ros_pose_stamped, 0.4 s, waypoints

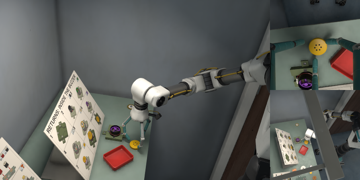R 501 -139 829, 0 0 -100, 46 89 0, 62, tips 0 -37 199, 33 19 199, -32 19 199. Base. Camera 307 753 1749, 20 -80 -57, -95 -30 8
pose: {position: {x: 0.5010, y: -0.1394, z: 0.8291}, orientation: {x: -0.235, y: -0.972, z: 0.000, w: 0.000}}
gripper: {position: 0.0616}
thumb: {thumb_x: 0.0000, thumb_y: -0.0369, thumb_z: 0.1993}
index: {index_x: 0.0326, index_y: 0.0190, index_z: 0.1994}
middle: {middle_x: -0.0318, middle_y: 0.0188, middle_z: 0.1994}
base: {forward: 0.0000, left: 0.0000, turn_left: 0.000}

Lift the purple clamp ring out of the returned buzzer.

pose: {position: {x: 0.5168, y: -0.1397, z: 0.8541}, orientation: {x: -0.234, y: -0.970, z: -0.025, w: -0.066}}
gripper: {position: 0.0345}
thumb: {thumb_x: 0.0000, thumb_y: -0.0211, thumb_z: 0.1993}
index: {index_x: 0.0206, index_y: 0.0118, index_z: 0.1994}
middle: {middle_x: -0.0196, middle_y: 0.0111, middle_z: 0.1994}
base: {forward: -0.0005, left: -0.0003, turn_left: 0.000}
